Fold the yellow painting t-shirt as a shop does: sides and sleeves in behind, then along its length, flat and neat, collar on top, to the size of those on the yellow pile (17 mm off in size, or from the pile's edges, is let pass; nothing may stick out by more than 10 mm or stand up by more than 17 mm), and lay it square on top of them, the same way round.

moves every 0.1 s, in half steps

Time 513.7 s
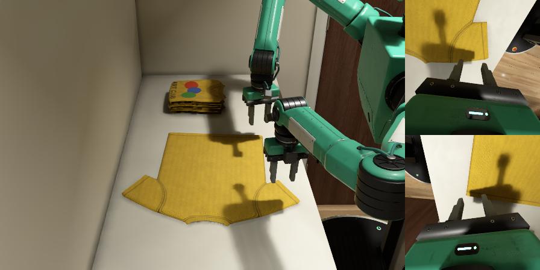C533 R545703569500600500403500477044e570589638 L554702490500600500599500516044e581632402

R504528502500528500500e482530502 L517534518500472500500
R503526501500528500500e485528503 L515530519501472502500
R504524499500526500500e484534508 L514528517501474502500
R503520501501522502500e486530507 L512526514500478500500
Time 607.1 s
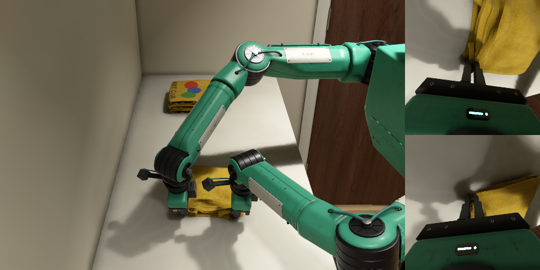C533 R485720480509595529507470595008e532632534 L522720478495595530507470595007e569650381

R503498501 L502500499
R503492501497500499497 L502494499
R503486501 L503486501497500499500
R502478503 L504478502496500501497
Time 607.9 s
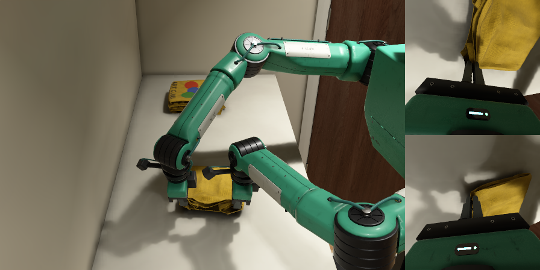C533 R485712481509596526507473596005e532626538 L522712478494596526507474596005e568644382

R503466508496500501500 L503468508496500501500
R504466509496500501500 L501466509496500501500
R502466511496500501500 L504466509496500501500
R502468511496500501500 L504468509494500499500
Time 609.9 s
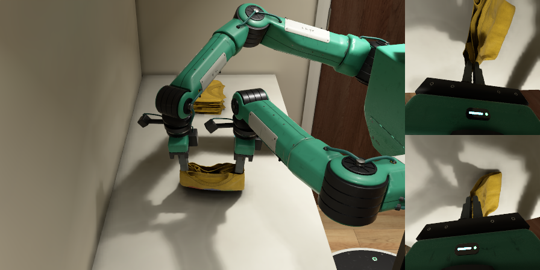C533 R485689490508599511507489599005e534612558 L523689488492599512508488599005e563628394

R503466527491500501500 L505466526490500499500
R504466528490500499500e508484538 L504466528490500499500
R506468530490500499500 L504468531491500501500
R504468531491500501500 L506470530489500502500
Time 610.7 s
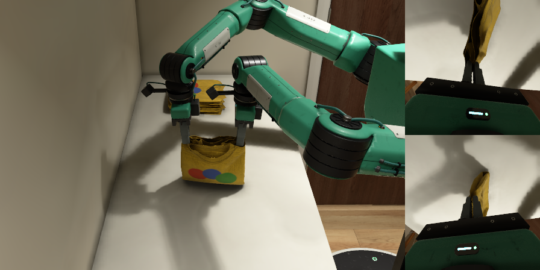C533 R486677504507600499507501600005e539606577 L524677501492600500507500600005e560618413

R504478531 L506478530
R506478530 L506478530
R504482528 L504480528
R505482526 L505482526
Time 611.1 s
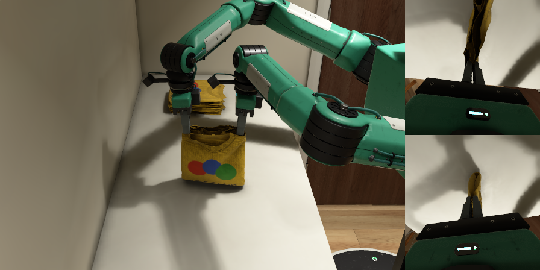C533 R486673510507600499507501600005e541605583 L524673507492600500507501600005e559616419

R504480521 L504482521
R504478517 L505480518
R503478515 L504476514
R503476512 L505474511
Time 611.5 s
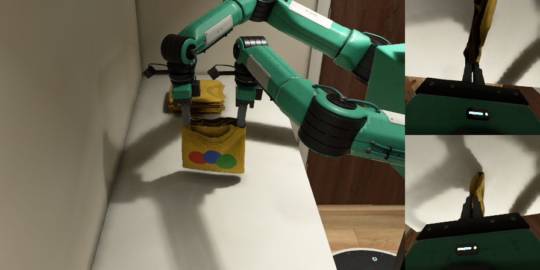C533 R487668515507600499507501600005e543603587 L525668512492600500507501600005e559614424

R504472509 L504472509
R503468505 L503472505
R504468502 L503468501
R503466501 L503466501
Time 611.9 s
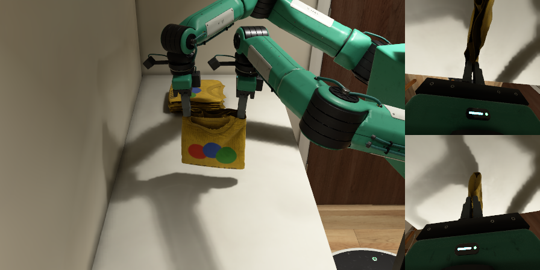C533 R487662516507600499507501600005e544601588 L525662513491600500507501600005e560611425

R503466501 L503466501
R502466499 L504468499
R503470498 L503470498
R503476498 L503476498
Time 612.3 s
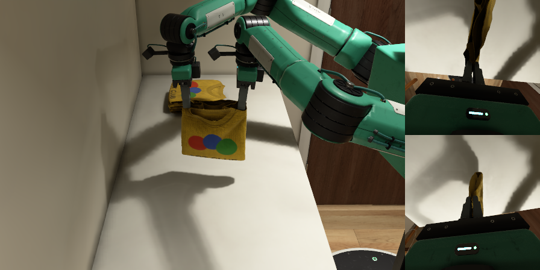C533 R487656516507600499507501600005e545599588 L525656514491600500507501600005e561608426

R503482498 L503482498
R502488499 L503488498
hold
R503496498 L502496499
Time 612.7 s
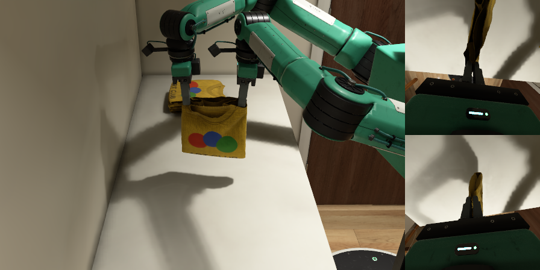C533 R487654516507600499507501600005e545598587 L525654514491600500507500600005e561607426

hold
hold
hold
hold
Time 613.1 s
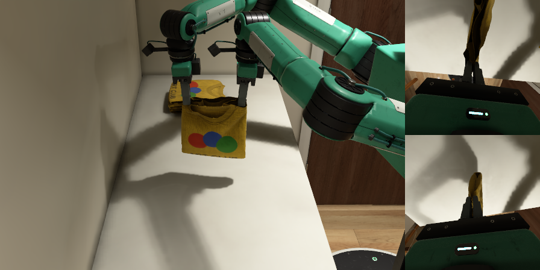C533 R487654516507600499507501600005e545598587 L525654514492600500507500600005e561607426

L505498497
R502498496
Re499496491
hold
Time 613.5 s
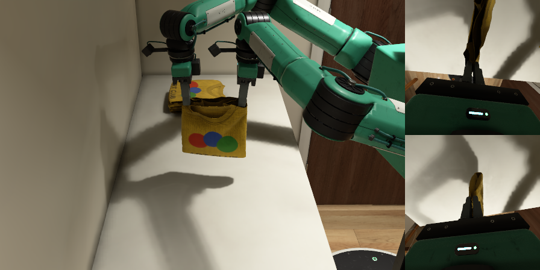C533 R487654516507600499507501600005e545598587 L525654514492600500507500600005e561606426

hold
hold
hold
hold
hold
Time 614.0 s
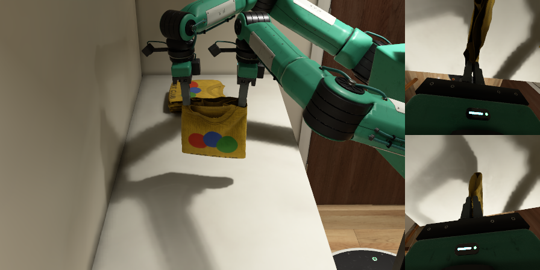C533 R487654516507600499507501600005e546597587 L525654514491600500507501600005e561606426

hold
hold
hold
hold
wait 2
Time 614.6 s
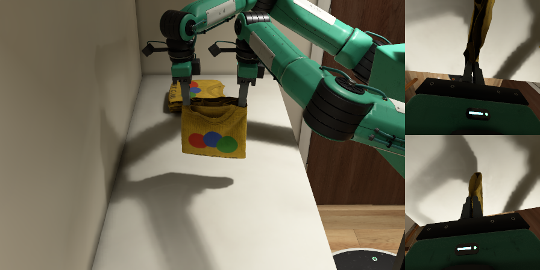C533 R487654516507600499507501600005e546597587 L525654514491600500507501600005e561606426

B500500499
B500500498
B500499497
B500499495
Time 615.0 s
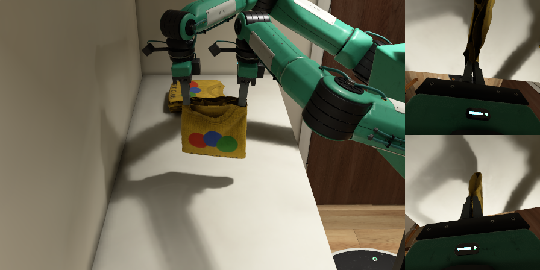C533 R487654517507600499507501600005e546597587 L525654514491600500508500600005e561606427

B500499494
B500499493
B500498492
B501498490
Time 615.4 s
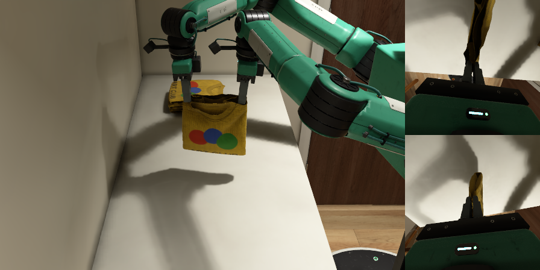C533 R487654521507600499509501600005e548597590 L525654518492600500510500599005e560606430

B501498489
B500498488
B500498487
B501497486
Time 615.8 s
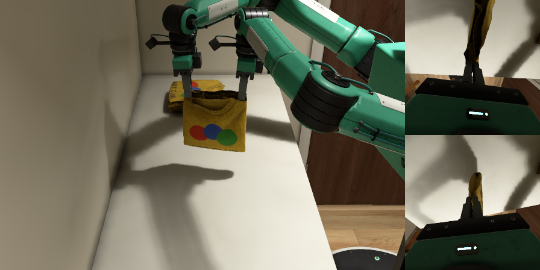C533 R488654528507600498513501599005e551597595 L526654523492600501514501599005e557607434

B501497485
R502498499 B500497484
B500497483
B500497483
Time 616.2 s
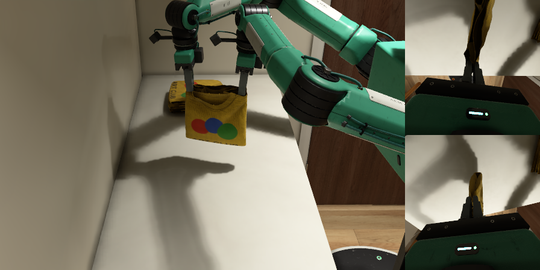C533 R489654537507600498518501598005e555597602 L526654531492600501518501598005e553607440

B501497481
B501496480
B501496480
B500496479
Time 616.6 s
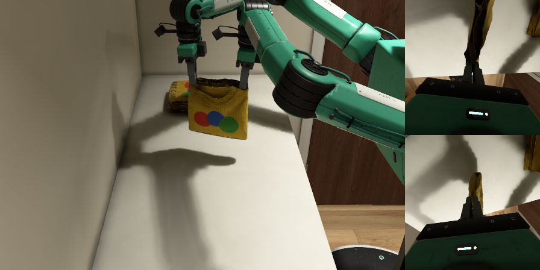C533 R491654549507600498523501597005e561597609 L528654540492600502524501597005e550606448

B500496478
B501496478
B501496477
B501496476
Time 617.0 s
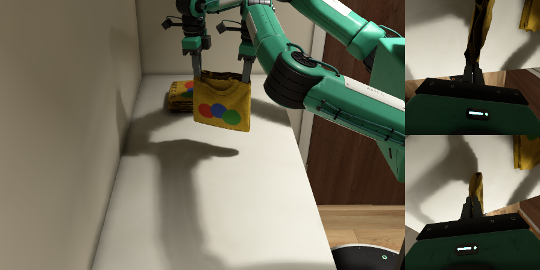C533 R494654560507600497529501596005e568597617 L531654549492600502530501595005e546606457

B500495476
B500495476
B501495476
B501496475
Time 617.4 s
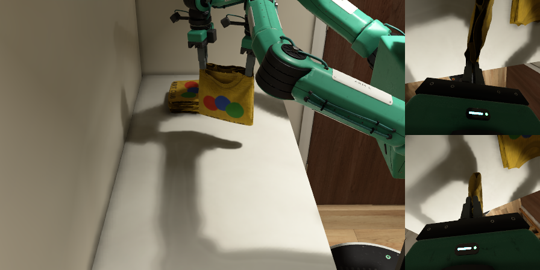C533 R499654576506600497537501593005e577597625 L535654562492600503538501593005e543606468

B501496475
B501495475
B501495476
B500495476
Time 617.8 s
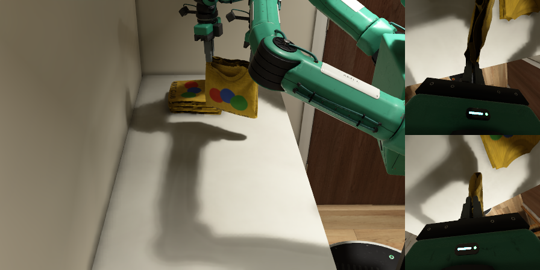C533 R504654588506600496543501590005e586597633 L538654572492600503544501590005e540606478

B500496475
B501496475
B501496476
B501495476
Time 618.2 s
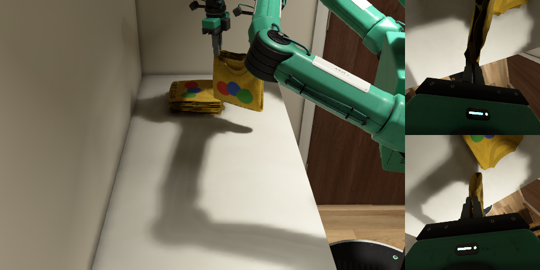C533 R512654602506600496550501586005e596597640 L545654584492600504551501586005e539606489

B501495476
B501495476
B500496477
B500496478
